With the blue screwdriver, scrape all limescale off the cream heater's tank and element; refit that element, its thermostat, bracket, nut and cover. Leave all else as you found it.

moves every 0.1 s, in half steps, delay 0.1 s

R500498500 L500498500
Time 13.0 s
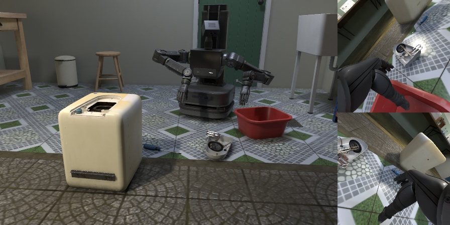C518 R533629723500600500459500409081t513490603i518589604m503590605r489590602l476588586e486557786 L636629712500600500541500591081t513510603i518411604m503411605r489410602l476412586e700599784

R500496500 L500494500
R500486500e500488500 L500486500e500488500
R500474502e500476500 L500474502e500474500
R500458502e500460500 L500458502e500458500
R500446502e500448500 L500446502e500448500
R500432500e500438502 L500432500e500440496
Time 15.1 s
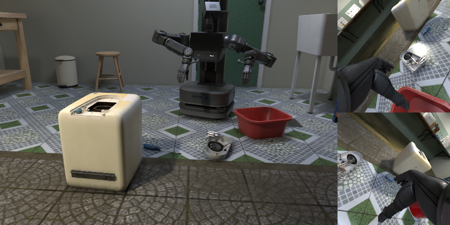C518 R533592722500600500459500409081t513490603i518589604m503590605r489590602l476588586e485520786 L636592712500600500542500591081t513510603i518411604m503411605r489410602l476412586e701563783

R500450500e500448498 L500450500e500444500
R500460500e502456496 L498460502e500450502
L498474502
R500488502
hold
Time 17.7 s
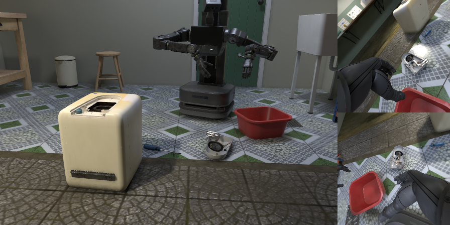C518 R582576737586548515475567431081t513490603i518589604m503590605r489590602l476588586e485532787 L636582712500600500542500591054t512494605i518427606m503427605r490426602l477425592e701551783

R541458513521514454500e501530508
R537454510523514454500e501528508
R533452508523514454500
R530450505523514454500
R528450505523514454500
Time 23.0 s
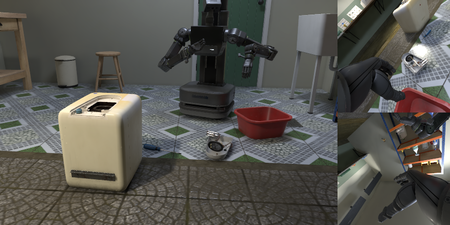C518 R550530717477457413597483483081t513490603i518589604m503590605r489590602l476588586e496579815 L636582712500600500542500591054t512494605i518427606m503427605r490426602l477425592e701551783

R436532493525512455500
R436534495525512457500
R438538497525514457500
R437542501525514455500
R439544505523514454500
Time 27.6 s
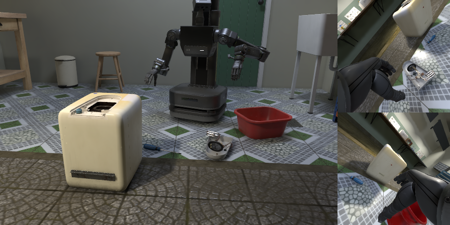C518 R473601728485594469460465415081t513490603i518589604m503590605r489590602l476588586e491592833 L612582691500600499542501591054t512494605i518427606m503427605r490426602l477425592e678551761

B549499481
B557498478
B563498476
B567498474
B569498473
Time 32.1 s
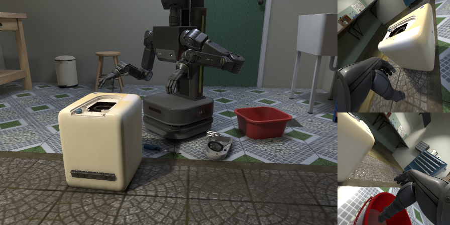C518 R399601692474594478429466439081t513490603i518589604m503590605r489590602l476588586e458592781 L510582602500600500576500565054t512494605i518427606m503427605r490426602l477425592e599551639

B503502491
B502502491
B502501491
B502501492
B502502492
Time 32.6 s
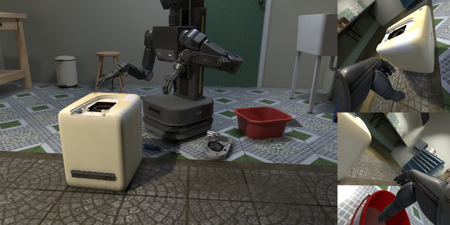C518 R398601695473594478427466441081t513490603i518589604m503590605r489590602l476588586e459592781 L506582600500600500578500563054t512494605i518427606m503427605r490426602l477425592e596551635

B502502492
B502502492
B502501493
B500500500
hold
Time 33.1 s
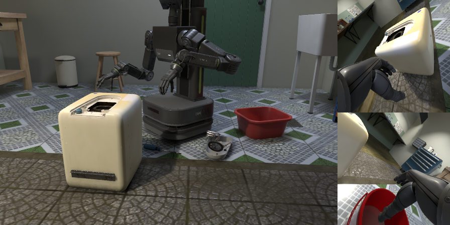C518 R396601697473594479425466443081t513490603i518589604m503590605r489590602l476588586e460592782 L502582600500600500580500561054t512494605i518427606m503427605r490426602l477425592e593551631

hold
hold
hold
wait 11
B499500502
B499499505
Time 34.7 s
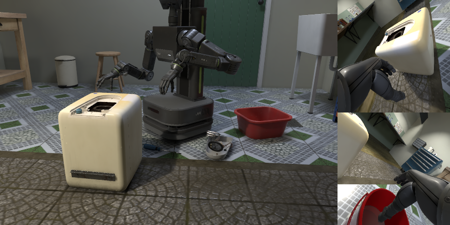C518 R396601697473594479425466443081t513490603i518589604m503590605r489590602l476588586e460592782 L503582600500600500579500561054t512494605i518427606m503427605r490426602l477425592e593551632

B498498508
B498498509
B500500500
hold
hold
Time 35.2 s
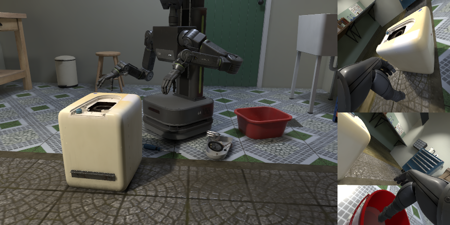C518 R397601696473594479426466442081t513490603i518589604m503590605r489590602l476588586e459592781 L505582600500600500578500562054t512494605i518427606m503427605r490426602l477425592e595551634

hold
hold
L502500504500502500500t501502500i500499500m500501500
L504508521498516498500r500503500l500502500
L508516537496530498500t501489500i500505500m500503500
L510524552496544496500t500500499i500501500m500502500r500502500
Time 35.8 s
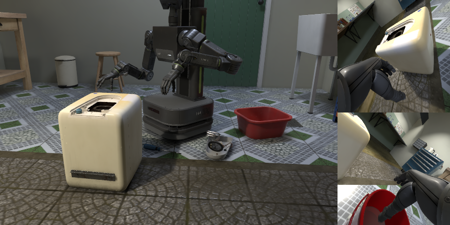C518 R397601696473594479426466442081t513490603i518589604m503590605r489590602l476588586e460592781 L504583601500600500579500561055t513495605i518427606m503428605r490427602l477425592e595551634

L511528558496550496500t500498500i500502500m500501500
L511530560497552494500
L511530562497552494500
L509532559497552494500
L507534559497552494500
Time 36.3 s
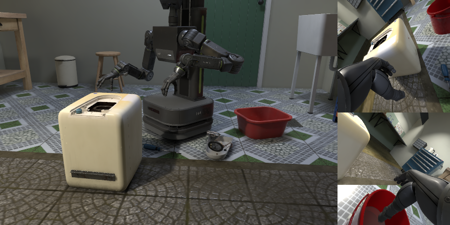C518 R397601696473594479426466442081t513490603i518589604m503590605r489590602l476588586e460592781 L506588611503600497594498533050t513492605i518429606m503429605r490429602l477427592e599551639

L505536557497552494500
L505536557496552496500
L504538555496552496500
L502540553496552496500
L498542550497552494500e488468462
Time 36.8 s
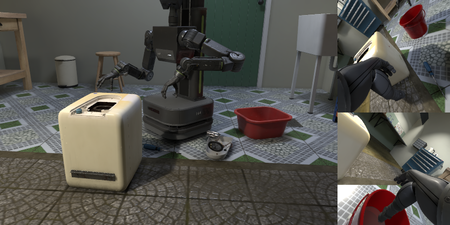C518 R397601696473594479426466442081t513490603i518589604m503590605r489590602l476588586e460592781 L508595622505600492600495499050t513492605i518429606m503429605r490429602l477427592e601548640

L494544548497552494500
L493546545497554494500
L489548545497554494500
L487550543497552494500e448464430
L485552539495552493500e446492443
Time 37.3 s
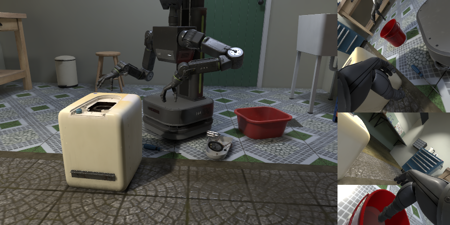C518 R397601696473594479426466442081t513490603i518589604m503590605r489590602l476588586e459592781 L506604631506599488593490465050t513492605i518429606m503429605r490429602l477427592e596541630

L486556533495550493500
L482558530496552496500
L476560531496552496500
L472562531496554496500
L468564531497554494500
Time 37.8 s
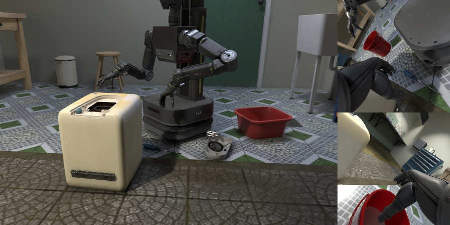C518 R397601696473594479426466442081t513490603i518589604m503590605r489590602l476588586e460592781 L503615637505598483575485436050t513492605i518429606m503429605r490429602l477427592e588547625

L465566528497554494500
L461568526497552494500
L459570521496552496500
L458572519496552496500
L456574519496552496500e415552500
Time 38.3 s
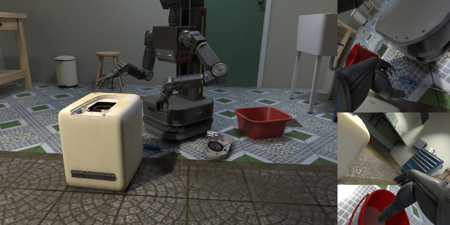C518 R397601696473594479426466442081t513490603i518589604m503590605r489590602l476588586e460592781 L496628642502598479548481414050t513492605i518429606m503429605r490429602l477427592e576565628

L454576517495552493500e409538489
L452576515495552493500e403530487
L450578510495554493500e399524488
L451580508496554496500e396524496
L449580508496552496500e391520500
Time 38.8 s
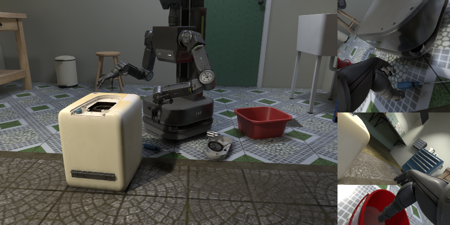C518 R397601696473594479426466442081t513490603i518589604m503590605r489590602l476588586e460592781 L487643645498597476514477404050t513492605i518429606m503429605r490429602l477427592e558574627

L447582506496552496500e390520509
L445582506494552495500e387524521
L447578506494550495500
L461556504496536498500
L477530503498522498500
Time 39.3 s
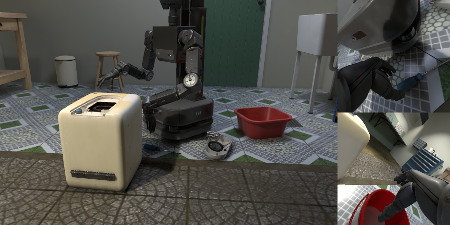C518 R397601696473594479426466442081t513490603i518589604m503590605r489590602l476588586e460592782 L477660646494597475479475405050t513492605i518429606m503429605r490429602l477427592e537578629

hold
hold
hold
hold
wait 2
L500500500
